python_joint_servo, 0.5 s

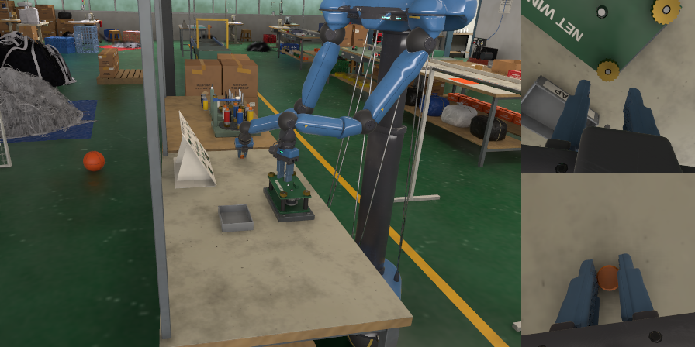R joints 59 11 61 -35 -59 -104, 221 -664 821, -28 -48 -83, -86 51 0, 23. L joints -27 28 72 0 -99 -154, 546 -18 978, 0 -1 -100, 1 100 -1, 36. Torso joints 824. Base. Camera 1689 1078 1621, -63 -68 -37, -74 67 3
right.servo_j([1.033, 0.198, 1.057, -0.604, -1.034, -1.813])
right.gripper.move(0.023)
left.servo_j([-0.463, 0.483, 1.258, 0.003, -1.736, -2.690])
left.gripper.move(0.036)
torso.move(0.824)
base.move(0.000, 0.000, 0.000)

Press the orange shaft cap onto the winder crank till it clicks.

right.servo_j([0.959, 0.096, 1.366, -0.493, -1.229, -2.014])
right.gripper.move(0.000)
